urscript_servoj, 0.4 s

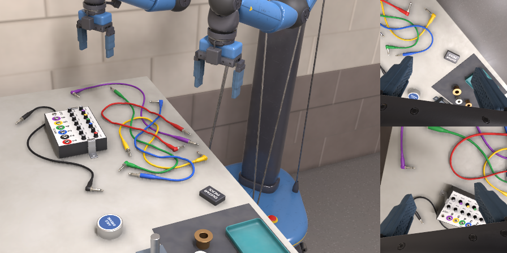R joints 24 17 98 0 -114 -24, 486 -397 211, 0 0 -100, 0 100 0, 94. L joints -13 38 76 0 -113 13, 624 94 279, 0 0 -100, 0 100 0, 94. Torso joints 810. Camera 1691 582 858, -76 -40 -51, -49 87 5
servoj([0.4193, 0.2916, 1.7040, -0.0003, -1.9955, -0.4195]) # right
rq_move(0) # right
servoj([-0.2192, 0.6591, 1.3210, -0.0003, -1.9798, 0.2188]) # left
rq_move(0) # left
set_torso([0.810])

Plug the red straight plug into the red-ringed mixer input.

servoj([0.4196, 0.2916, 1.7092, 0.0000, -2.0005, -0.4196]) # right
servoj([-0.2197, 0.6578, 1.3283, -0.0002, -1.9860, 0.2193]) # left
set_torso([0.765])
